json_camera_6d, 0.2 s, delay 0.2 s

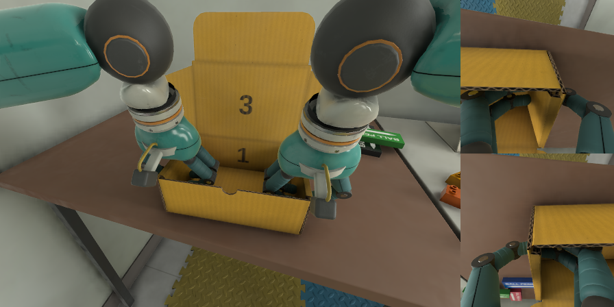R 111 74 321, 6 65 76, -98 -9 15, 4, tips 0 -12 129, 12 10 130, -12 9 131. L -84 51 358, 2 65 76, -98 -14 15, 21, tips 0 21 128, 12 -18 128, -12 -16 128. Base. Head 13 34. Camera 1048, 0 -83 -56
{"right": {"position": [0.111, 0.074, 0.321], "rotation": [-0.169, 0.757, -0.632, -0.984, -0.092, 0.153], "gripper": 0.004, "thumb": [0.000, -0.012, 0.129], "index": [0.012, 0.010, 0.130], "middle": [-0.012, 0.009, 0.131]}, "left": {"position": [-0.084, 0.051, 0.358], "rotation": [-0.207, 0.746, -0.633, -0.978, -0.143, 0.151], "gripper": 0.021, "thumb": [0.000, 0.021, 0.128], "index": [0.012, -0.018, 0.128], "middle": [-0.012, -0.016, 0.128]}, "base": [0.000, 0.000, 0.000], "head": [0.228, 0.592]}

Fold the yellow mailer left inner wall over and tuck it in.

{"right": {"position": [0.110, 0.074, 0.321], "rotation": [-0.170, 0.757, -0.631, -0.984, -0.093, 0.153], "gripper": 0.000, "thumb": [0.000, 0.002, 0.120], "index": [0.012, 0.001, 0.125], "middle": [-0.012, -0.007, 0.120]}, "left": {"position": [-0.086, 0.048, 0.357], "rotation": [-0.208, 0.749, -0.629, -0.965, -0.052, 0.256], "gripper": 0.000, "thumb": [0.000, 0.007, 0.122], "index": [0.012, -0.006, 0.124], "middle": [-0.012, -0.002, 0.125]}, "base": [0.000, 0.000, 0.000], "head": [0.227, 0.592]}
